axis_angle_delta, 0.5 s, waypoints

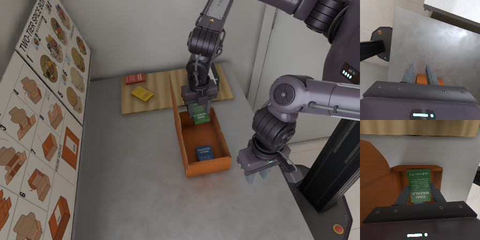R 479 -271 973, 0 -1 -100, -98 17 0, 53. L 478 51 1032, 0 0 -100, 100 -9 0, 30. Base. Camera 774 286 1653, -24 -61 -75, -91 42 -5

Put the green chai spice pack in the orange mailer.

right position: 0.8 1.6 -8.4; rotation: 0.04 -0.10 -0.99 4.0; gripper: 4.7
left position: 0.0 -0.1 0.0
base: 0.0 0.1 0.0
